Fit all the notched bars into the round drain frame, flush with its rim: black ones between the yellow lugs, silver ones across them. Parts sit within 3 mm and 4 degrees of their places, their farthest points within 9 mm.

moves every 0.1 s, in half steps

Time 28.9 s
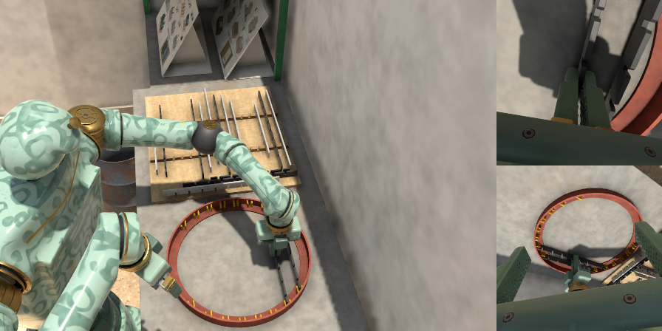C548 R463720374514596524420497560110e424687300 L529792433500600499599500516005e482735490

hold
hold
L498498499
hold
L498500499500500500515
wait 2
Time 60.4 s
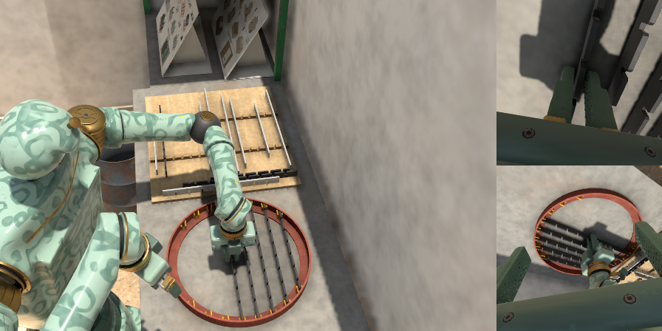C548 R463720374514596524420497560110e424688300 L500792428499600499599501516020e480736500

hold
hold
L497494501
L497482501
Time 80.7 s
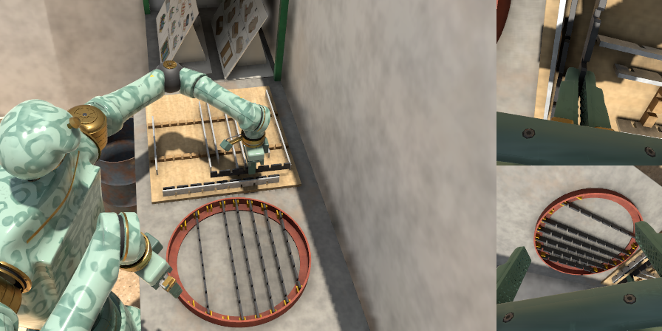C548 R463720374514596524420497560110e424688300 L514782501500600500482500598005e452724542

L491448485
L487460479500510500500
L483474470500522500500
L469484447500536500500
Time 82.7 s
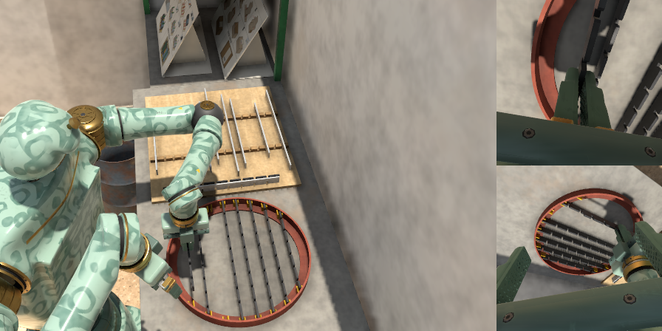C548 R463720374514596524420497560110e424688300 L471775425500600499599500517005e482727499

L493538490
L498536495
L498528499e496528500
L499514502500500500500e496520500
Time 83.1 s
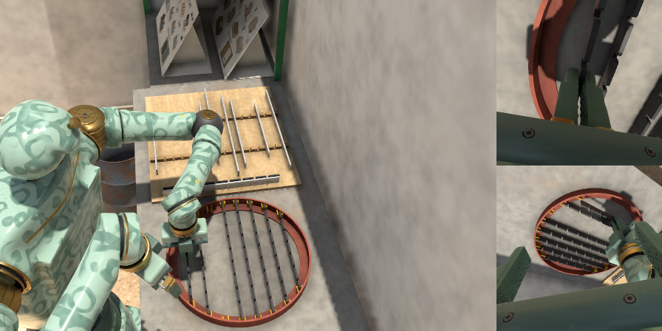C548 R463720374514596524420497560110e424688300 L470783424500600499599500516005e481733497

L499504502
hold
hold
L499502497
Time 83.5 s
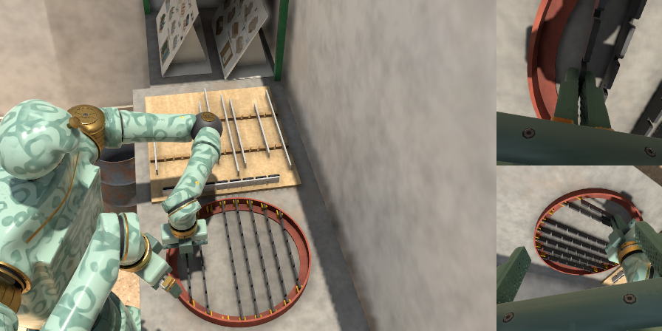C548 R463720374514596524420497560110e424688300 L470784424500600499599500516005e481734497

L499506497
L499510497
L498512499
L497514501
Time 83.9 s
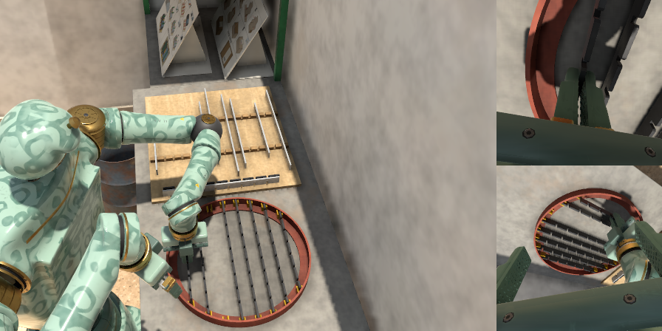C548 R463720374514596524420497560110e424688300 L470786423500600499599501517005e480736497

L497514501
L497516501
L500518500
L500516500
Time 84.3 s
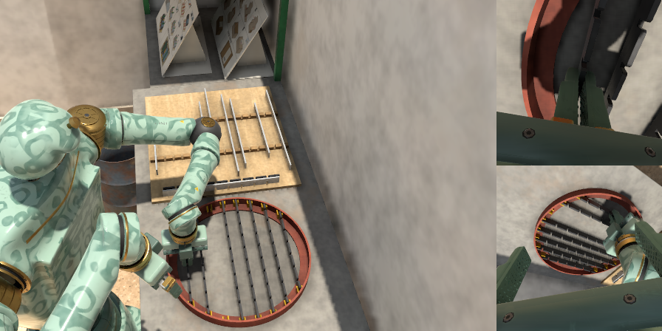C548 R463720374514596524420497560110e424688300 L470789424500600499599500516005e480739497

L500514500
hold
hold
hold
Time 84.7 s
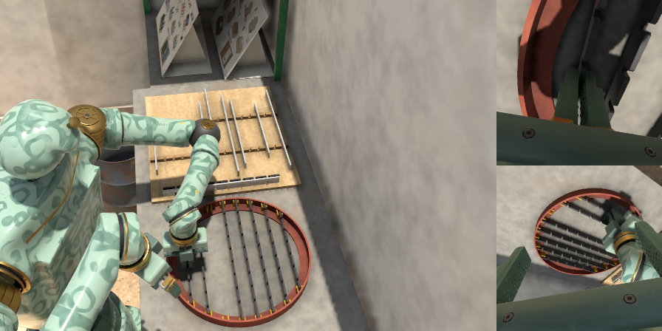C548 R463720374514596524420497560110e424688300 L470792423500600499599500516005e479740497

L497502501502500501515
hold
L500500500500500500500
hold
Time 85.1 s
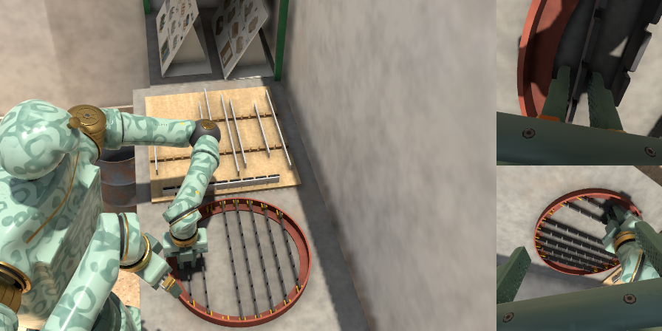C548 R463720374514596524420497560110e424688300 L470792423499600499599501516020e479740497

L500492500
L498480499
L499462502
L500440504
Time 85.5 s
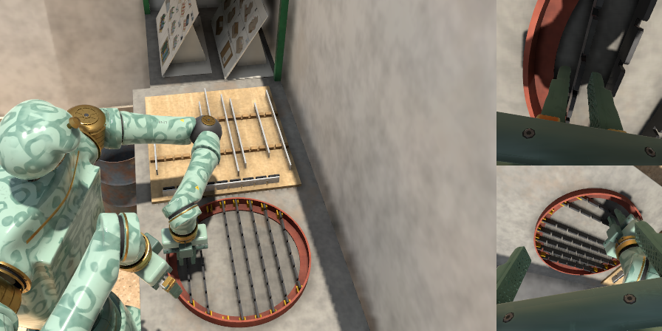C548 R463720374514596524420497560110e424688300 L470787424500600499599501517020e480737497

L502438510
L503452517500496500500e502468516
L506468525499488502500
L510476533499476502500
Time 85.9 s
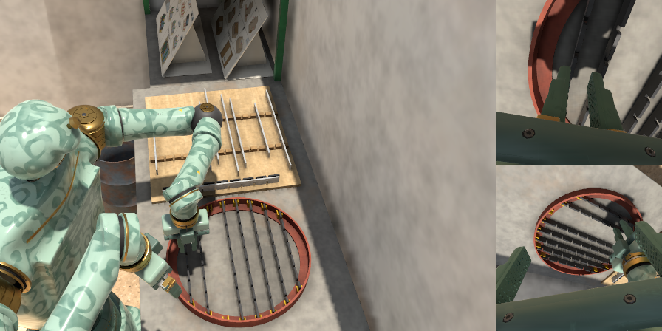C548 R463720374514596524420497560110e424688300 L471777428499600499598501522020e481729500

L513482550500462500500
L519490570501450498500
L523496585500446500500
L527498591502444501500
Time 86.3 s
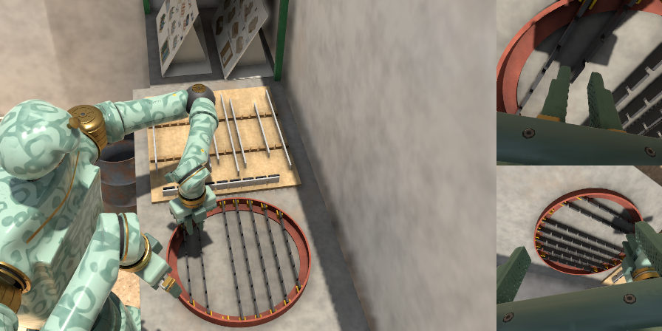C548 R463720374514596524420497560110e424688300 L476775443500600498583501555020e475725515

L527500593502442501500
L527500593500442500500e442496581
L527498593500442500500e438498575
L527498591502444501500
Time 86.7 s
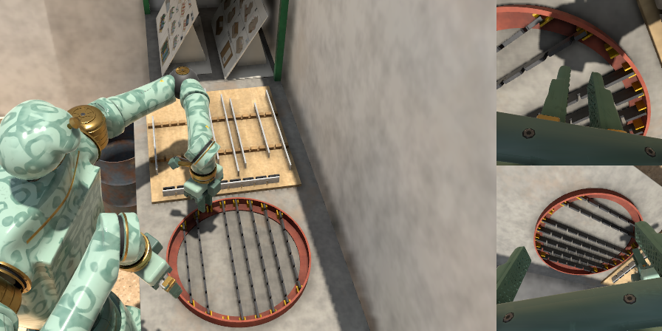C548 R463720374514596524420497560110e424688300 L482775463500600498553501585020e463723532

L527500591502444501500
L526500590502444501500
L527500593501442498500
L527498593501442498500
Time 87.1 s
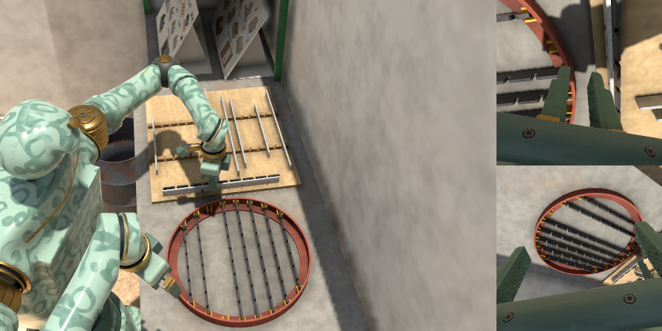C548 R463720374514596524420497560110e424688300 L487776480500600499519501598020e449722544

L524500583502448501500
L521502571502454501500
L515510550500466500500
L509518530501482498500
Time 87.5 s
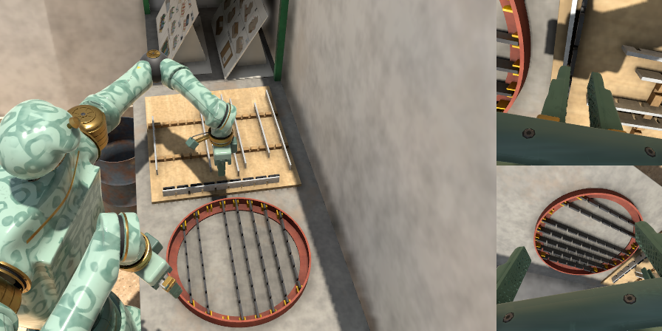C548 R463720374514596524420497560110e424688300 L492777495500600499486501599020e441721549

L504524515501492498500
L502526505
L499520502
L498510499
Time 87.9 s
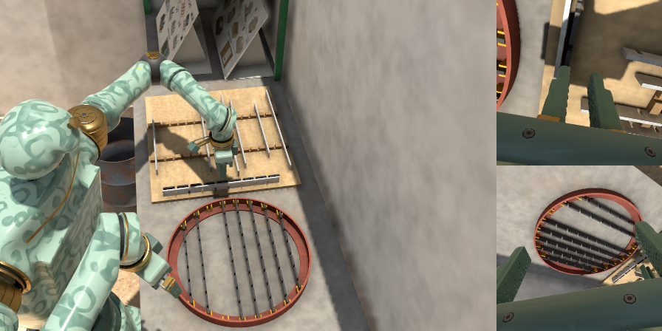C548 R463720374514596524420497560110e424688300 L492782497500600499482501598020e440722549

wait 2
L500498500
L500502500
L500512500502500501500
L500518500
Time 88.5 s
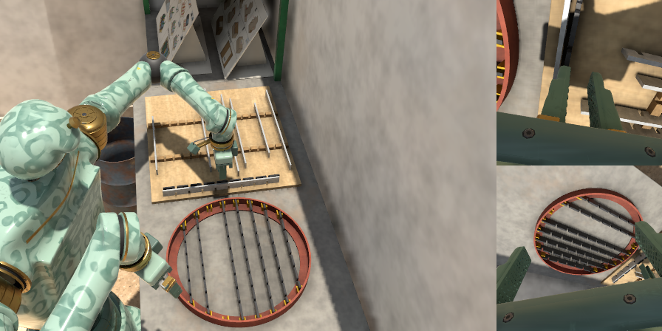C548 R463720374514596524420497560110e424688300 L492783497500600500483500598020e440723549

L501516498
L500512500
L498510499
L496508500
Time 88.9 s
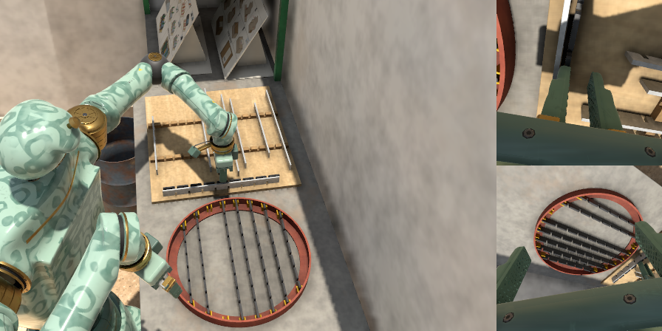C548 R463720374514596524420497560110e424688300 L492786496500600500482500598019e441723549

L489508500
L478508499
L469508501
L460508502
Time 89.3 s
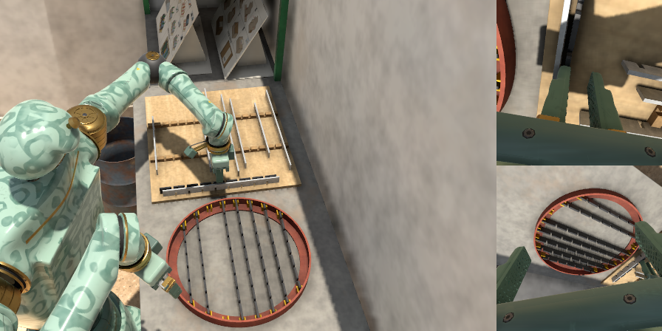C548 R463720374514596524420497560110e424688300 L489786496500600499482501598020e438723550

L455508502
L453508501
L453508501
L453508501
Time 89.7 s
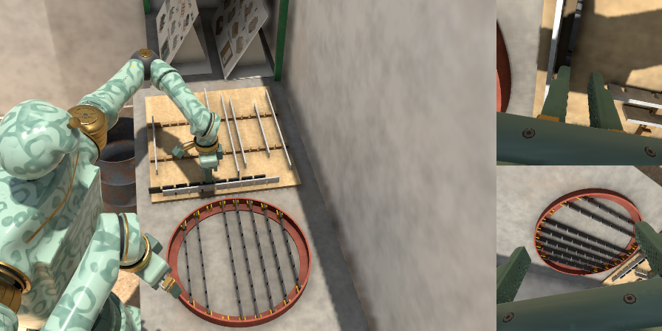C548 R463720374514596524420497560110e424688300 L480786496501600499482501598020e432722552

L453508501
L460508502
L471508502
L482508501
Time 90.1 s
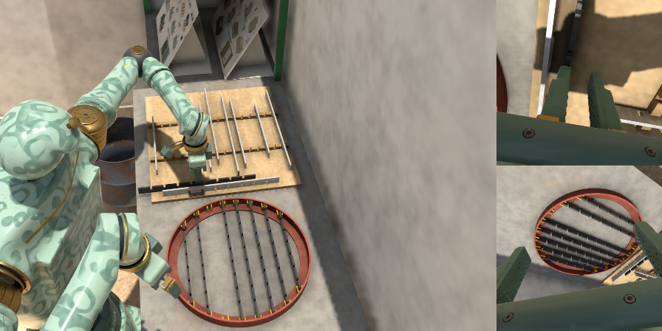C548 R463720374514596524420497560110e424688300 L473786496501600499482501598020e427721554

hold
L493508501
hold
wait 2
L495498502
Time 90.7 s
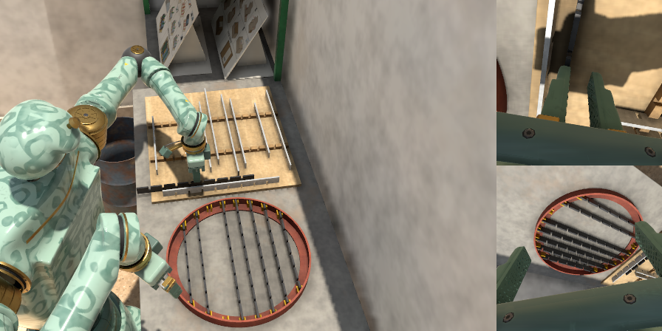C548 R463720374514596524420497560110e424688300 L473786496501600499482501598020e427721554

L496490500501502503492
L501480494
L504476486500500500500
L504484482
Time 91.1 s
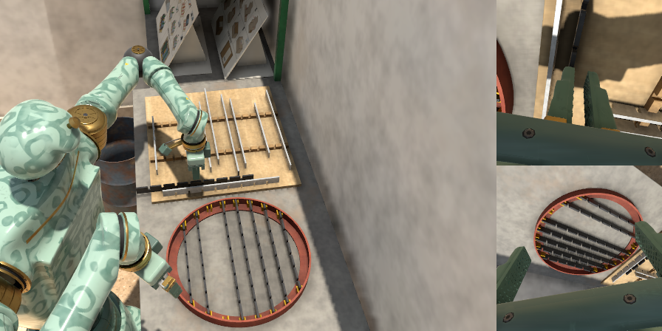C548 R463720374514596524420497560110e424688300 L473782494500600499483501598012e428721553

L504494482
hold
L502500496
hold
hold
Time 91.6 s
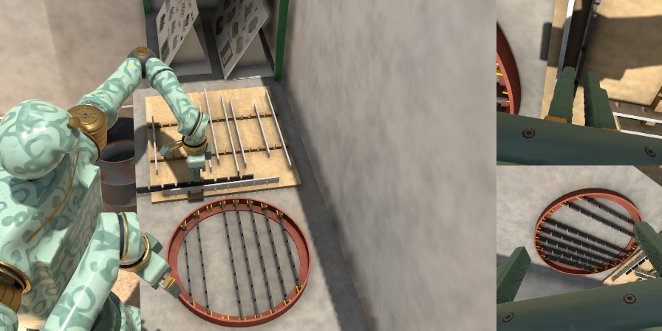C548 R463720374514596524420497560110e424688300 L473782492500600500483500598012e431721553

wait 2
L498506499
L499514502
L499520502
L499522502500498500500
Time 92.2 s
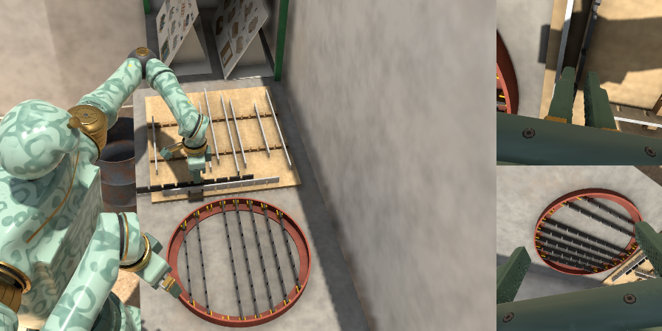C548 R463720374514596524420497560110e424688300 L473784493500600500483500598012e431722553

L498522499
L500522500
L500518500
L498516499
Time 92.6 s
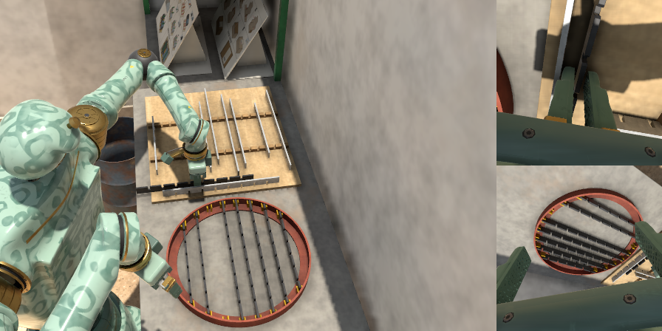C548 R463720374514596524420497560110e424688300 L473789493500600499482500598012e432723552

hold
L500502500
hold
L499500502500500500488
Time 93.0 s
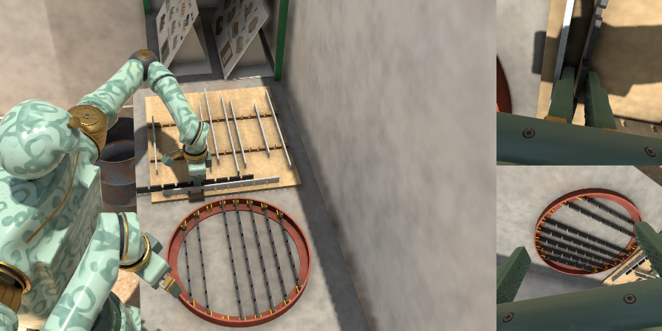C548 R463720374514596524420497560110e424688300 L473790492500600499482501598012e432723552

hold
hold
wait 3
L500486500500500500500
L498470499
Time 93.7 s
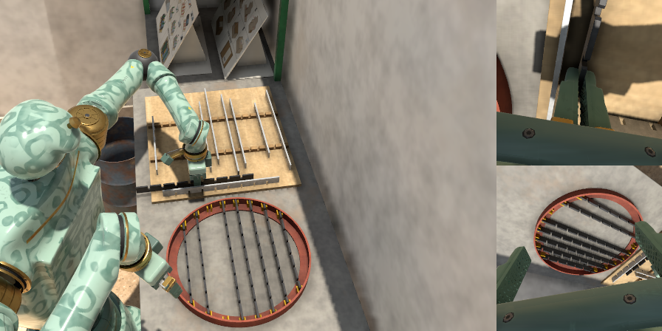C548 R463720374514596524420497560110e424688300 L473789493500600499482501598005e432723552

L499454497
L499442497
L505442494
L508450486500502500500
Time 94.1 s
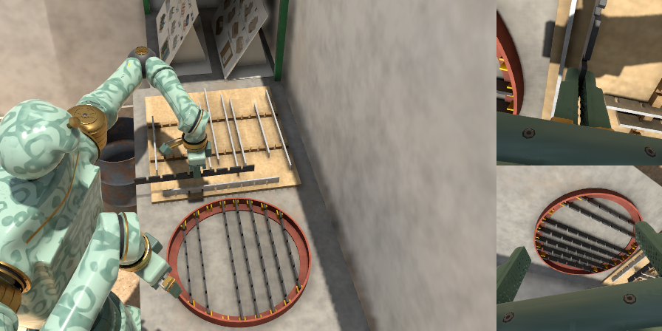C548 R463720374514596524420497560110e424688300 L474778492500600499482501598005e431721553

L513462482500510500500
L517474477500520500500
L526484461500536500500
L538490445500548500500e574500463
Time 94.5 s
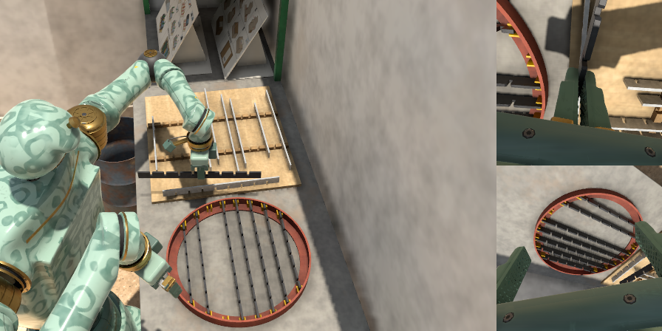C548 R463720374514596524420497560110e424688300 L478773485499600499502501600005e439721549

L546494431500554500500
L549496425499556497500
L543498423499558497500
L538498420499558497500
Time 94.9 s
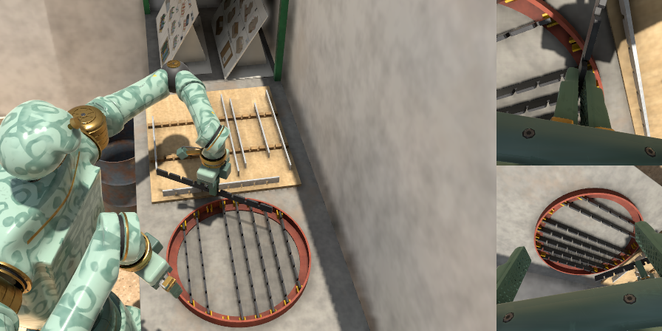C548 R463720374514596524420497560110e424688300 L487773472499600500538500593005e456722538

L528498418500556500500
L520498415500558500500
L512498414498558499500
L504496412498558499500
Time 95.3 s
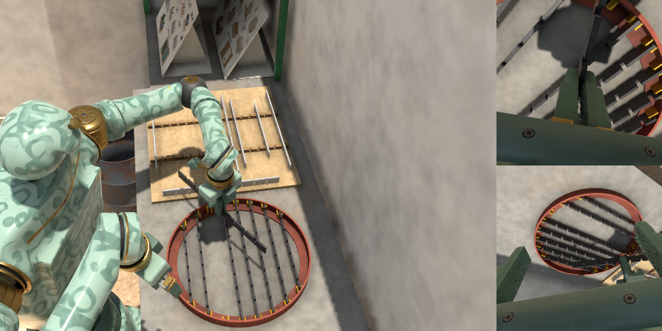C548 R463720374514596524420497560110e424688300 L492773452499600500576501565005e470724524

L497496409498558499500
L492498409498556499500
L490502419498552499500
L492506431500548500500e522524435
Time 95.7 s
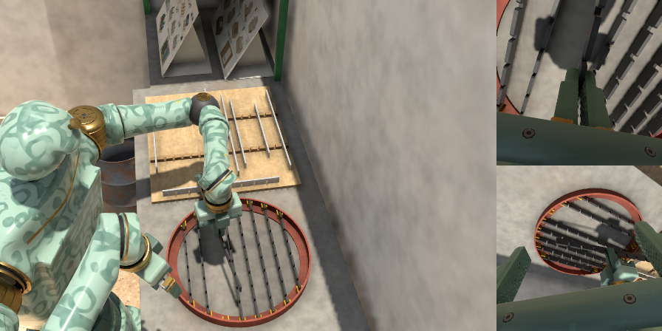C548 R463720374514596524420497560110e424688300 L491773434499600500595501530005e478727508

L493510451500534500500
L496516470498520499500
L496528485498508499500
L498536490
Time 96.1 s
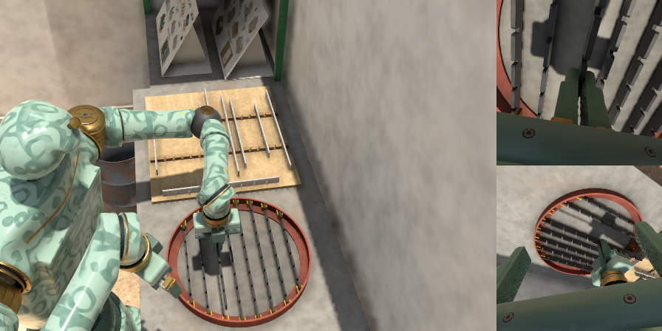C548 R463720374514596524420497560110e424688300 L490778427499600499599501516005e480732501

L498536495
L498528499
L497514501
L499502502
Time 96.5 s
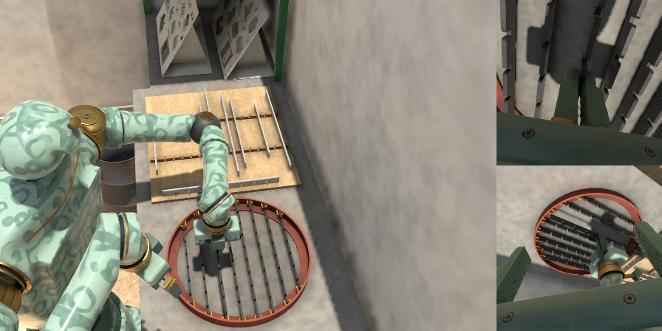C548 R463720374514596524420497560110e424688300 L490784427499600499599501517005e480737500

hold
hold
L499502497
L498506495
L497510497503502499500
